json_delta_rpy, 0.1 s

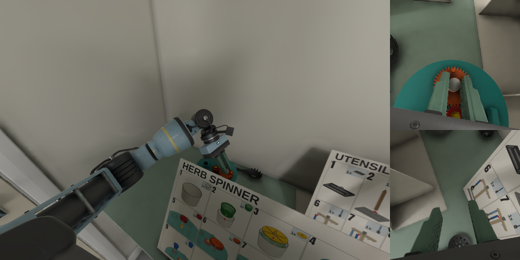R 433 -315 210, 22 59 -78, 94 -34 1, 37. L 561 47 135, -26 -59 -77, -92 39 1, 17. Base. Head 21 34. Camera 197 32 546, 77 30 -56, 36 -93 0

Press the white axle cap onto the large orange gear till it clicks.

{"left": {"position": {"x": 0.0, "y": -0.1, "z": -2.3}, "grip": 0.00}}
